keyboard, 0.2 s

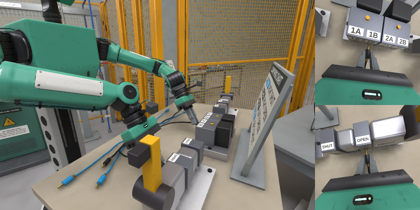R -13 285 364, 43 86 -28, -54 0 -84, 14. L 153 283 625, 37 86 -36, -54 -11 -83, 14. Camera 352, -2 30 95, 100 5 0

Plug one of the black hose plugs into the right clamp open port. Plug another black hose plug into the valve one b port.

R> d6 f1 s4 x14 L> d6 s4 x14
